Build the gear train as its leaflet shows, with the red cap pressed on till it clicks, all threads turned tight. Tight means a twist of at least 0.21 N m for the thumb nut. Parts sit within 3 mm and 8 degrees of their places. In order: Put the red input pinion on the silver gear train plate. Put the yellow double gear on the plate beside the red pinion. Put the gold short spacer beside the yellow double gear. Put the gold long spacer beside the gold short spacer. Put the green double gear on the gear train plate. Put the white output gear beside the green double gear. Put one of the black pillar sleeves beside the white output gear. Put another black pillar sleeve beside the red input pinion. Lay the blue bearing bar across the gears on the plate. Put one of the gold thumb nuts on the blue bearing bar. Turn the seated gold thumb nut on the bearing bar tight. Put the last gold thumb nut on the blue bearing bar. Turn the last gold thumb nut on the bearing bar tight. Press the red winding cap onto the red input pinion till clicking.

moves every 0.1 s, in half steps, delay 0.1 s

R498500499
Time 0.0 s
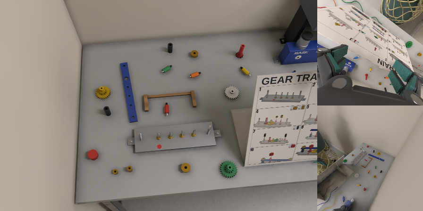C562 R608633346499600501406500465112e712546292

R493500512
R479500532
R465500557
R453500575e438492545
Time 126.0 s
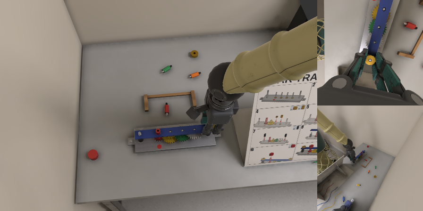C562 R535686332499600500504500600023e589527295

R497498500501524498500
hold
hold
R500500500500500500500
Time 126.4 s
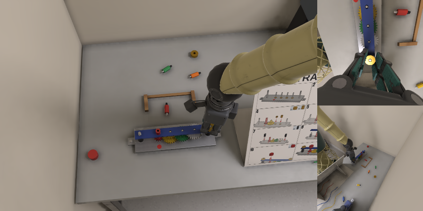C562 R535686332499600500525500597023e583526290

hold
hold
hold
R500500500500500500500
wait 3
R500500500500500500512
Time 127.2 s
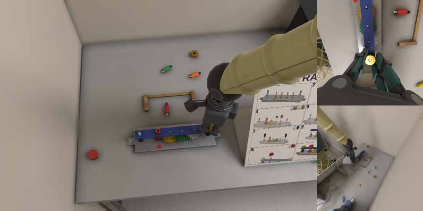C562 R535686332499600500526500597023e583526290

R500498500500498500500
hold
R498498499502498501500
R498498499502490501500
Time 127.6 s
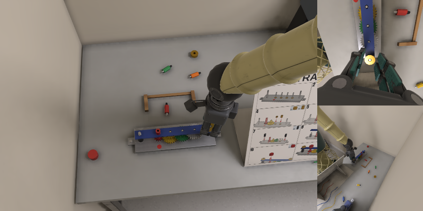C562 R535686332499600500525500597035e584526290

R500500500500452500500
R500500500498410499500e552512547
R502502501498390499500
R502502501500386500500e569522558
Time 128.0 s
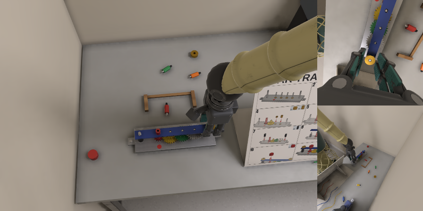C562 R535686332499600500478500598035e589527295

R500500500499386502500
R500500500499386502500
R500500500500386500500e566536555
R500500500500386500500
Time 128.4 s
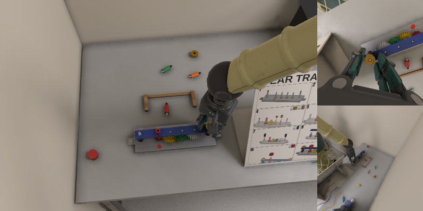C562 R535686332499600499416500555035e604533307

R500500500498388499500e561544552
R500500500498388499500
R500500500500386500500e555548544
R498500499499394502500
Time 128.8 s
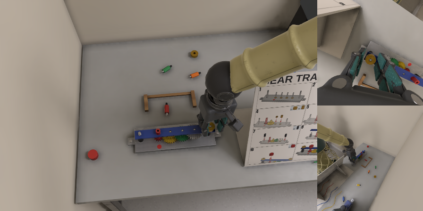C562 R535686332501600499408500461035e617542318

R500502500499436502500
R500500500500478500479
hold
hold
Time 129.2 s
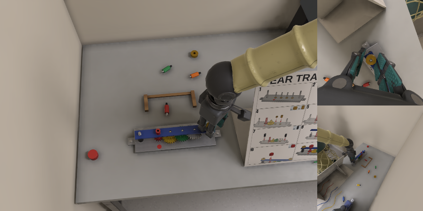C562 R535686332501600499431500428029e624548323

hold
R502502501500510500500
R500502500500550500500e483482486
R500500500500592500500e464466471
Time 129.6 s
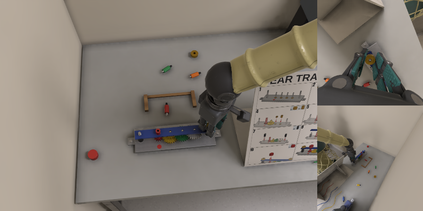C562 R535686332500600499425500433025e624548323

R500500500501612498500e452456461
R500500500501614498500
R500500500501614498500
R500500500501614498500e433456446
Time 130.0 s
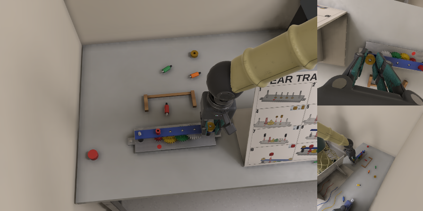C562 R535686332499600498400499500025e615540316

R500500500501614498500
R500500500501614498500e428466443
R500500500501614496500
R498500499500614497500e427476441
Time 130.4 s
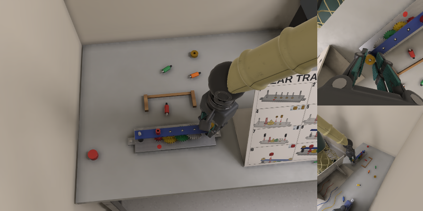C562 R535686332498600499444500583025e601531304

R498500499501614498500
R497498500501606498500e436486446
R497498500501566498500
hold
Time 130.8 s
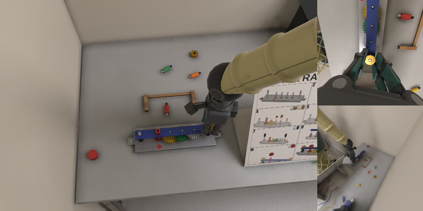C562 R535686332499600500520500598024e586527292

R500500500500492500500
hold
hold
hold
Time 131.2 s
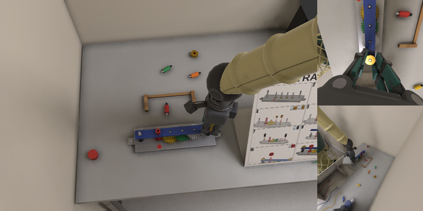C562 R535686332500600500520500598023e584527291

hold
R500500500500506500500
R500500500500514500500
R500500500500518500500
R500500500500516500500
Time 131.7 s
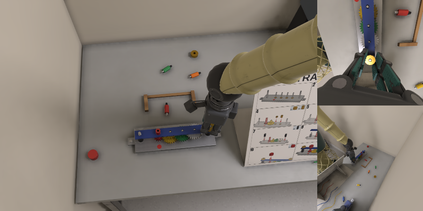C562 R535686332499600500524500597024e584527291

R500500500500512500500
hold
hold
R500500500500502500511
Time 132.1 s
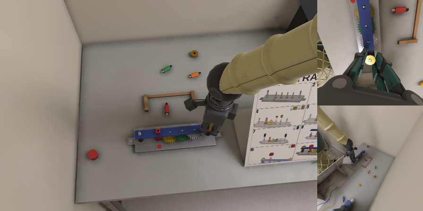C562 R535686332499600500531501595024e583526290

hold
hold
hold
R499486502
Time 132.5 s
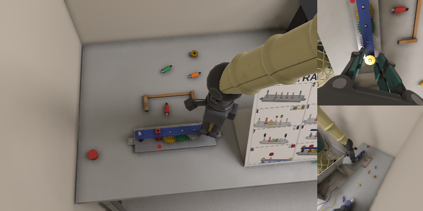C562 R535686332499600500531501595035e583526290

R499460502
R499446520500494500506e535476495
R497448552500480500500
R494462582500462500500
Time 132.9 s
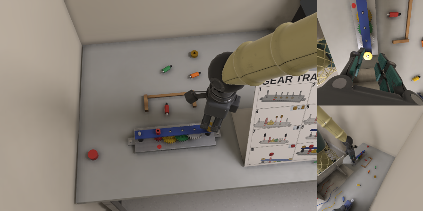C562 R535679333499600500530500596038e586523288

R492482596500446500500
R491496595500436500500e554548579
R493500589500432500500
R494500585500432500500
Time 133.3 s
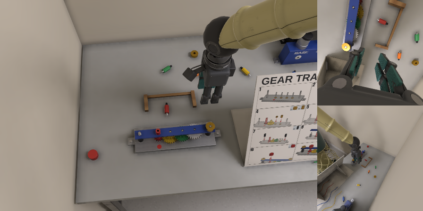C562 R533674353499600499492501600041e597529301

R495500580500432500500
R493500576502432501500e542556559
R494502575502432501500e539560557
R496502576500432500500e531562551
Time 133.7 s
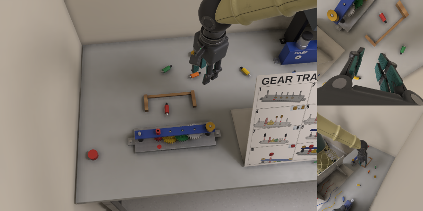C562 R532674373500600499438501578041e607541315

R493500576500432500500e524564547
R490500579502432501500e518564542
R492502583502432501500e512568540
R493514586502434501500e502578540
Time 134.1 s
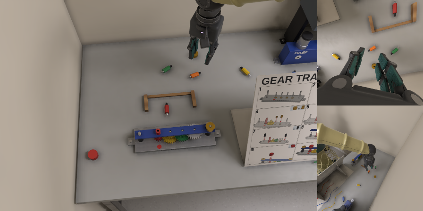C562 R530674391500600499407501536041e613555326

R493530589502436501500e489588540
R493550576502448501500e482586532
R493566551502470501500e478576524
R496566525503486500500e482558516
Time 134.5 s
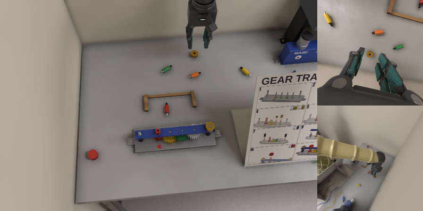C562 R529680407500600499400500497041e611574334

R498554509
R497532500
R498512499502500501500
hold
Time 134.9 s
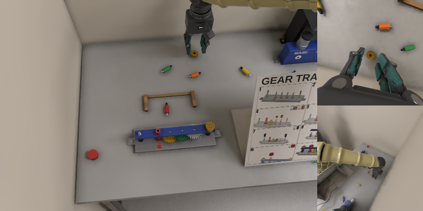C562 R529692411501600500400501491041e609584337

hold
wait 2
R498510499
R498522499
R498530499
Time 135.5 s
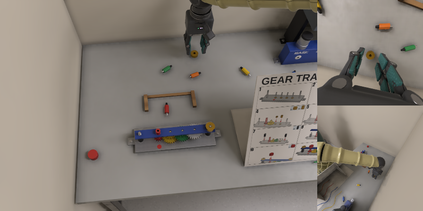C562 R529692411500600500400500491041e609584337

R500530500500502500500
R500522500
R498514499
R498508499
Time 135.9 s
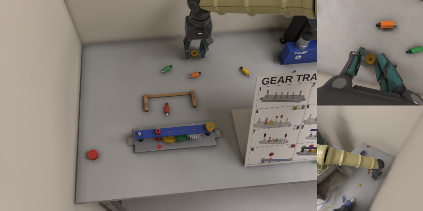C562 R529699411500600500400500492041e607587337

hold
hold
R500500497500500500473
hold
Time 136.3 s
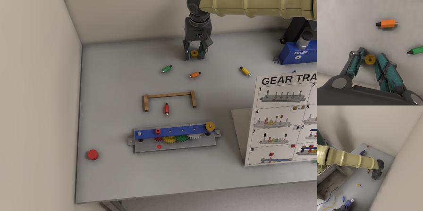C562 R528700411500600500400500492041e607588337

hold
R500498500
hold
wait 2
R498480496
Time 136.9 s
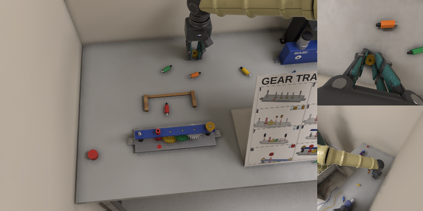C562 R529700411500600500400500492023e607588337

R493460487500498500500
R479456463500494500500
R466464437500486500500e499458489
R456472421498472499500e496460486
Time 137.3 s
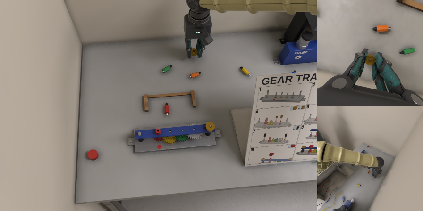C562 R526694407500600500401500490023e607582336

R452476416498460499500e494466488
R451480414500450500500
R452482413499442502500
R452480413497438500500
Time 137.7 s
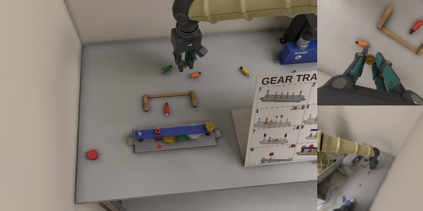C562 R516688389500600501408501462023e606573333

R453480414498436499500e491486493
R453482414498434499500
R453482414498434499500
R452480416497434500500e483492492
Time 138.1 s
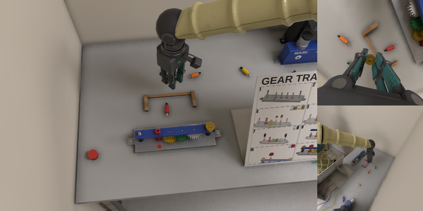C562 R506684369501600501437501423023e604569330

R452480413497436500500e485496493
R452482413500440500500e479496491
R452482413500446500500
R452482413498452499500
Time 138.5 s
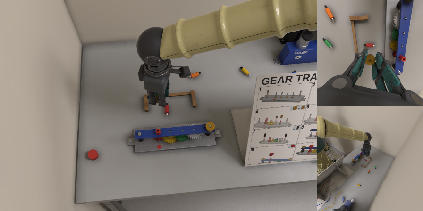C562 R496680350501600501481501402023e600567328

R452484416498460499500
R456492424499478502500e467496487
R465500438499492502500e472498488
R478512460e478504493
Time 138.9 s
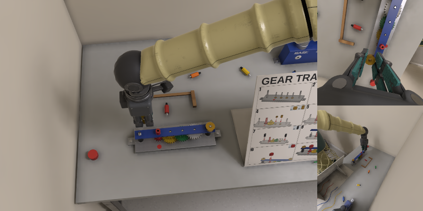C562 R486677334501600501509501400023e592565324

R492518481e486510499
R498514496
hold
hold
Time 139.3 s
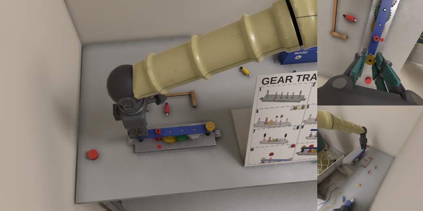C562 R482680327501600500510500401023e588566323

hold
hold
hold
R501502498
R500504497
